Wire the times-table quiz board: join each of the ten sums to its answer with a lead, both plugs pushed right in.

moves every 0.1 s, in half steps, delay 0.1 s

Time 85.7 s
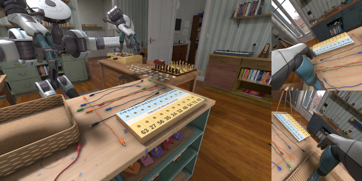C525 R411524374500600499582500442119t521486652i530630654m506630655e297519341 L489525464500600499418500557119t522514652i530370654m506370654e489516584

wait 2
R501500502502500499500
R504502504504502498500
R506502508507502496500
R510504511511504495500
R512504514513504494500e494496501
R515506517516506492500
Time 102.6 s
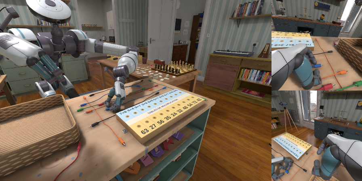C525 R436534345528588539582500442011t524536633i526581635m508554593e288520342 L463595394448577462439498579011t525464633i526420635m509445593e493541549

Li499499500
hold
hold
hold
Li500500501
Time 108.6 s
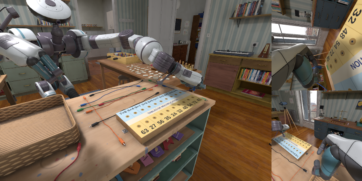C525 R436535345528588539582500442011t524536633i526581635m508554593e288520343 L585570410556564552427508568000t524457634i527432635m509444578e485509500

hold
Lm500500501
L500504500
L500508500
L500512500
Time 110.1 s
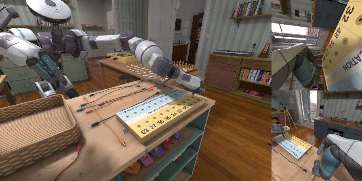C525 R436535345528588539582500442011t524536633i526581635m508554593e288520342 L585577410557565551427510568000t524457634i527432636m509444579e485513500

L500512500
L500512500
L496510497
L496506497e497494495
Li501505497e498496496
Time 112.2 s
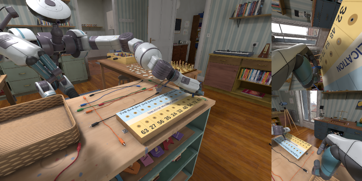C525 R435534345528588539582500442011t524536633i526581635m508554593e288520343 L585581410557565551427511568000t523456633i529431636m509444579e485515499

L500526500
L501528502
L503532501
L503532501
L503532501
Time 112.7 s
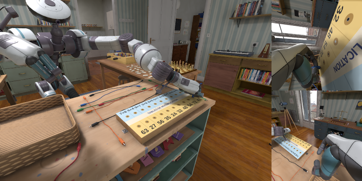C525 R435534346528588539582500442011t524536633i526581635m508554593e288520343 L585582410557565551427511568000t520456632i529431636m509444579e485516498

L503524501502500499500
hold
hold
L502518499t505489496i501512494
L502512499t502496499i500504498
L502506499t500501500i500499500
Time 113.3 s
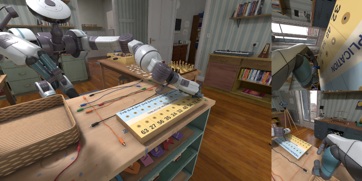C525 R435534345528588539582500442011t524536633i526581635m508554593e288520343 L585583410557564551427511568000t519456632i528431636m509444579e485516498

L503500501
Lt500501500
L500498500t501501500i500498500
L493486495t501503500i500496500
L488468488t502508502i499491500m500501504e497476495
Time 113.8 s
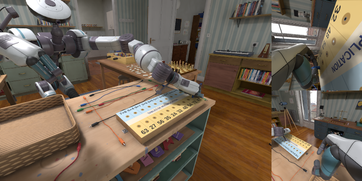C525 R436534345528588539582500442011t524536633i526581635m508554593e288520343 L584582410557564551427511568001t520458632i529429636m509444579e485516499

L486444485t503509500i498490499m500500507e496462497
L488424488498498501500t503505500i498493499m500500507e498458501
L490400498493492508500t503501500m500500508e499450512
L492386515487486515500m500501506e502440521
L483404555479480521500t501499500i499500500m500501506e518440563
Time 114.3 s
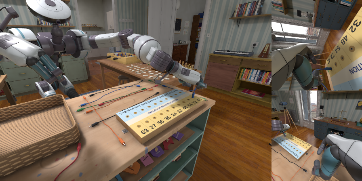C525 R436534345528588539582500442011t524536633i526581635m508554593e288520343 L581562409552569551424510564012t524465633i527419635m509445589e485504500

L471442595474476524500e532452605
L467484623470472526500e537474638
L464510630470472526500e531490648
L461534629470470524500e525510649
L465536618470472521500e516514640
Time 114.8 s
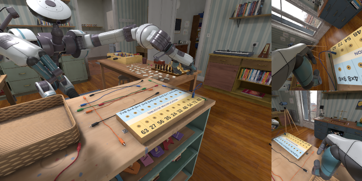C525 R436534345528588539582500442011t524536633i526581635m508554593e288520343 L572558435526588539410507544011t524464633i526419635m509446593e492498533

L476530579480480514500e508514588
L490514534
L497504499499498503500
hold
hold
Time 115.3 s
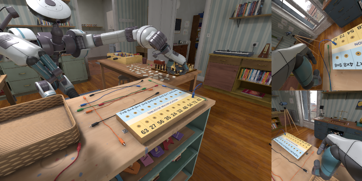C525 R435535345528588539582500442011t524536633i526581635m508554593e288520343 L568562445518593533407505535011t524464633i526419635m509446593e493500544

hold
L499500503
L499500503
hold
hold
hold
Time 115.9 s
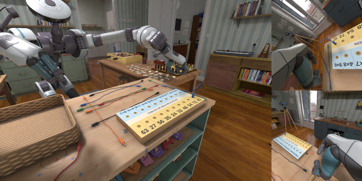C525 R436534345528588539582500442011t524536633i526581635m508554593e288520343 L568562445518593533407505535011t524464633i526419635m509446593e493499544

L486520549487488506500t500497500i500503500
L472538596472478512500t500496500i500505500e498524617
L465554631463470516500e489532657
L461554629461470515500t500497500i500505500
L462560617464470513500i500504500
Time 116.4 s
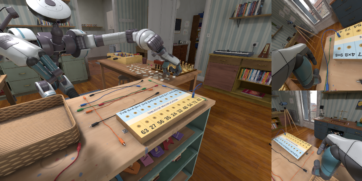C525 R436534346528588539582500442011t524536633i526581635m508554593e288519343 L562571466506599514402503518005t524461633i526424635m509446593e492505570

L466562602469474509500t500498500
L476564572480484505500t500497500i500502500
L486560545t501500500i500501500e484522548
L495552516t500499499i500503499m500500499e495512513
L498542505t500499500i500501500m500500501e503510496
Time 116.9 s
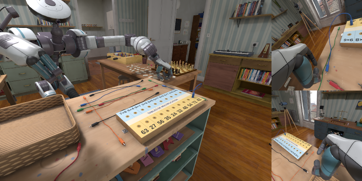C525 R436534345528588539582500442011t524536633i526581635m508554593e288519343 L556585481501600499400501506001t524459633i527428635m509446592e487513590

L500538500t500499500e504514494
L500536500t500497499i500502499m500500499e501512497
L500532496t500498500i500499500m499500500
L499528489m499500500
L497520477m500500501
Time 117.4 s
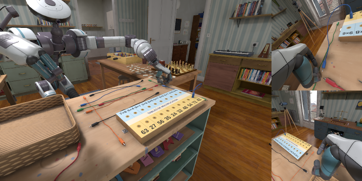C525 R436534346528588539582500442011t524536633i526581635m508554593e288519343 L556594480501600500400501506000t524456633i527428635m508446593e487516588

L498506465
L498500461
L497500463
L497500463
L498500465t501501501e511492468
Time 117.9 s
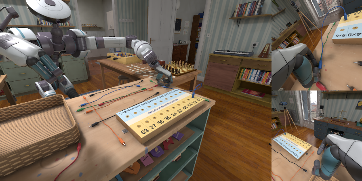C525 R436534345528588539582500442011t524536633i526581635m508554593e288519343 L556595471500600500400500506000t524456633i527428635m509446593e490517580

L499496467e509490469
L498488474
L500476482
L500470496
L502462499t500499500
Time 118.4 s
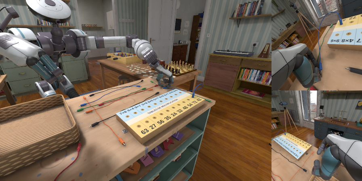C525 R436535345528588539582500442011t524536633i526581635m508554593e288520343 L555591466501600500400501506000t525457634i527428635m509446593e491515576

L501462502
L498464501
L498466501
L500478500
L502490499
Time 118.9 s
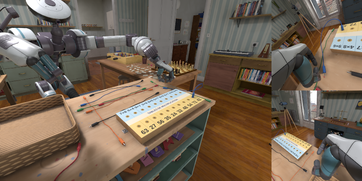C525 R436534345528588539582500442011t524536633i526581635m508554593e288519343 L555582466501600500400501506000t525456634i527428635m509446593e491512577

hold
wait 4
L499500498
L498500496
hold
hold
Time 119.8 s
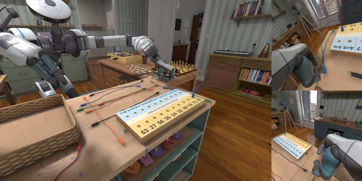C525 R436534345528588539582500442011t524536633i526581635m508554593e288519343 L555582466501600500400501506000t525456634i527428635m509446593e491512576

hold
L503500501488520504500t499502500i499498501e491498531
L507502501479540506500t499506500i499495501
L510500506472550507500t500508500i499492500
L509502505471552510500
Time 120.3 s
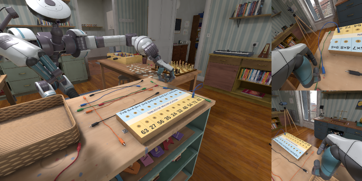C525 R436535345528588539582500442011t524536633i526581635m508554593e288519343 L556582465497600492403499522003t524459634i526425636m509446593e488514584

L511502504470554512500t500504500
L512502501472554516500
L512502501473550518500
L512500501474550520500
L512500501477550520500e509558473
